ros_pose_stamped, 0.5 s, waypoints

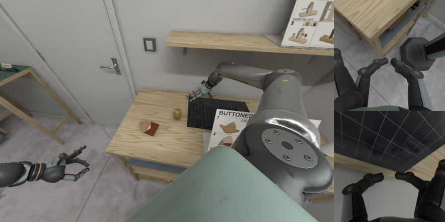R 550 -671 49, 40 -4 -92, 17 99 3, 22, tips 0 -21 129, 23 103 129, 0 19 130, -23 103 129. L 482 182 48, -6 -63 -77, -99 11 -1, 5, tips 0 12 145, 23 -102 129, 0 -10 146, -23 -103 129. Base. Head -35 47. Camera 119 -47 632, 56 -39 -73, -57 -82 0
right_pose: {position: {x: 0.5500, y: -0.6705, z: 0.0493}, orientation: {x: 0.084, y: 0.975, z: -0.004, w: 0.205}}
right_gripper: {position: 0.0224}
right_thumb: {thumb_x: 0.0000, thumb_y: -0.0208, thumb_z: 0.1289}
right_index: {index_x: 0.0230, index_y: 0.1031, index_z: 0.1286}
right_middle: {middle_x: 0.0000, middle_y: 0.0193, middle_z: 0.1303}
right_ring: {ring_x: -0.0230, ring_y: 0.1031, ring_z: 0.1286}
left_pose: {position: {x: 0.4818, y: 0.1816, z: 0.0479}, orientation: {x: 0.628, y: -0.701, z: 0.227, w: 0.249}}
left_gripper: {position: 0.0047}
left_thumb: {thumb_x: 0.0000, thumb_y: 0.0120, thumb_z: 0.1449}
left_index: {index_x: 0.0230, index_y: -0.1022, index_z: 0.1294}
left_middle: {middle_x: 0.0000, middle_y: -0.0104, middle_z: 0.1464}
left_ring: {ring_x: -0.0230, ring_y: -0.1026, ring_z: 0.1288}
base: {forward: 0.0000, left: 0.0000, turn_left: 0.000}
head: {pan: -0.612, tilt: 0.821}

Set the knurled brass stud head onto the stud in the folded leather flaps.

right_pose: {position: {x: 0.4630, y: -0.7731, z: 0.0377}, orientation: {x: 0.143, y: 0.987, z: 0.023, w: 0.072}}
right_thumb: {thumb_x: 0.0000, thumb_y: -0.0205, thumb_z: 0.1288}
right_index: {index_x: 0.0230, index_y: 0.1034, index_z: 0.1291}
right_middle: {middle_x: 0.0000, middle_y: 0.0198, middle_z: 0.1304}
right_ring: {ring_x: -0.0230, ring_y: 0.1034, ring_z: 0.1291}
left_pose: {position: {x: 0.4818, y: 0.1815, z: 0.0478}, orientation: {x: 0.628, y: -0.701, z: 0.228, w: 0.250}}
left_gripper: {position: 0.0049}
left_thumb: {thumb_x: 0.0000, thumb_y: 0.0118, thumb_z: 0.1446}
left_index: {index_x: 0.0230, index_y: -0.1030, index_z: 0.1296}
left_middle: {middle_x: 0.0000, middle_y: -0.0102, middle_z: 0.1466}
left_ring: {ring_x: -0.0230, ring_y: -0.1026, ring_z: 0.1287}
base: {forward: -0.0001, left: -0.0001, turn_left: 0.000}
